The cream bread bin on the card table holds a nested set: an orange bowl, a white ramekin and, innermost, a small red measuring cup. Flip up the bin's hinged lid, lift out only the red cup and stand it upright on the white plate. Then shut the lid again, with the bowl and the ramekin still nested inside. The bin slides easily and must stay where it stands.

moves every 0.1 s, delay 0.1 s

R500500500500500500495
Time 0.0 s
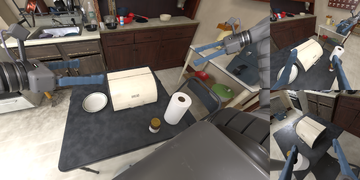C547 R587574380430563533540498592124e634586295 L463557327553545571579504439124e367570242

R495505498501499498500 L494499497
R486512494501497496485 L484498491
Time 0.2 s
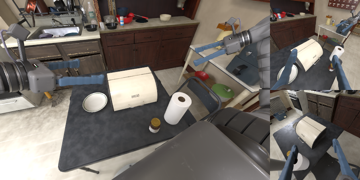C547 R587574380430563533540497592124e634586295 L463557326553545571579504439124e367570242

R474523489502495492500 L470497483
R463533484503493488475 L457497476
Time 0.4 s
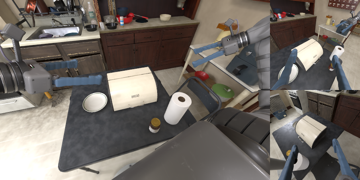C547 R584576379431565532539496592115e634587294 L461557325553545572579504439124e366570241

R455540481505491486500 L449496471
R451544480505490485490 L445496470
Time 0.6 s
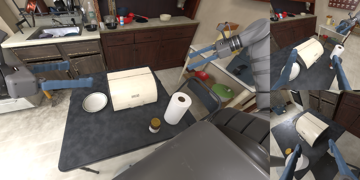C547 R576583376436570530533490594098e633589292 L451556320553545572579504439124e362570228

R449545479505490485500 L451496473
R450545479505490484489 L461496478
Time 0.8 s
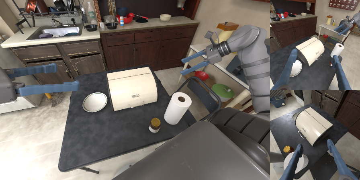C547 R570589374439574529528486595088e633590292 L444555316553545572579504439124e361570222

R449546480505490484500e498502504 L475497486
R450546482505489484490e498497510 L487498492
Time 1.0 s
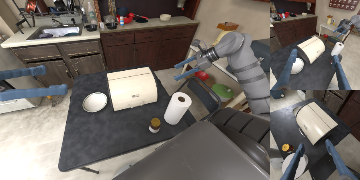C547 R560598369446579528520480596077e633591291 L437555312553545572579504439124e359569209

R449547486505489484500e498490519 L495500497
R450548492505489484490e498480529
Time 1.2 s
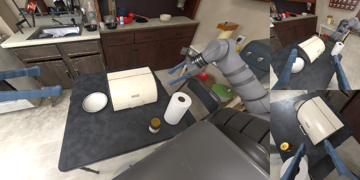C547 R552606367452583527512476596067e632590294 L436554311553545572579504439124e359569208

R453545496505490485500e496474535
R458539498504491487500e495469538
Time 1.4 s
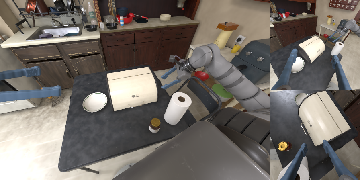C547 R543614366458587527504472596057e632586299 L436555311553545572579504439124e359569208

R462534498504493489500e495458540
R467530496503494491491
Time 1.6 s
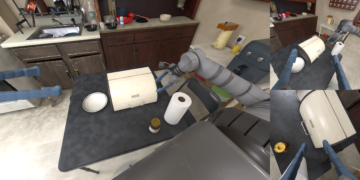C547 R537619365463589527497470595057e631580306 L436555311553545572579504439124e359569208

R472527495503495492500
R474525494503495493500
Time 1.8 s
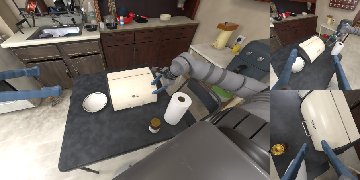C547 R532624364467590527493469595048e629574312 L436555311553545572579504439124e359569208

R474524493503495493490
R468529490503495491500
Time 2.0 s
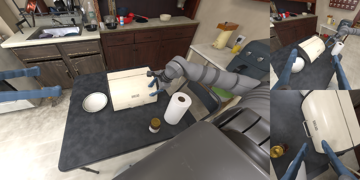C547 R528628363470591528489467594038e625577316 L436555311553545572579504439124e359569208

R461536487503494489494
R461539484503494490500
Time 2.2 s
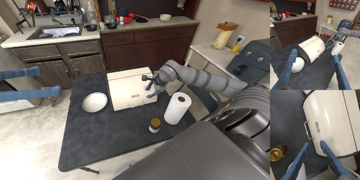C547 R522634362474592529484467593032e619585320 L436555311553545572579504439124e359569208

R468538483503494492500e465522522
R477536482502495494500e477496524
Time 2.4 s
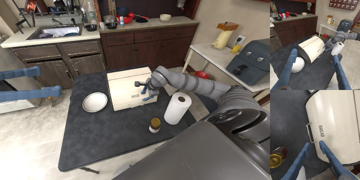C547 R516640359478593529479466592032e612591324 L436555311553545572579504439124e359569208

R484536486502497495500e485480525
R490537492e488479522
